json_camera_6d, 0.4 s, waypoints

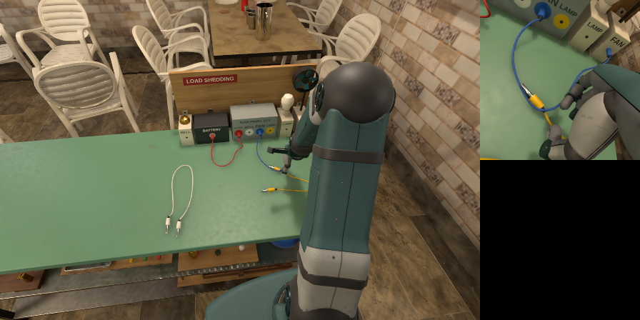R 171 29 910, -12 74 66, 25 -62 74, 15, tips 17 26 106, 17 68 108, 6 43 74. Base. Head -15 49. Camera 769, 0 -66 -75
{"arm": {"position": [0.171, 0.029, 0.910], "rotation": [-0.961, -0.254, 0.111, 0.250, -0.619, 0.745], "gripper": 0.015, "thumb": [0.017, 0.026, 0.106], "index": [0.017, 0.068, 0.108], "middle": [0.006, 0.043, 0.074]}, "base": [0.000, 0.000, 0.000], "head": [-0.263, 0.848]}

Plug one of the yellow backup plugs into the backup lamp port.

{"arm": {"position": [0.136, 0.078, 0.894], "rotation": [-0.992, 0.129, -0.010, -0.093, -0.659, 0.746], "gripper": 0.016, "thumb": [0.017, 0.026, 0.106], "index": [0.017, 0.068, 0.107], "middle": [0.007, 0.043, 0.074]}, "base": [0.000, 0.000, 0.000], "head": [-0.263, 0.848]}
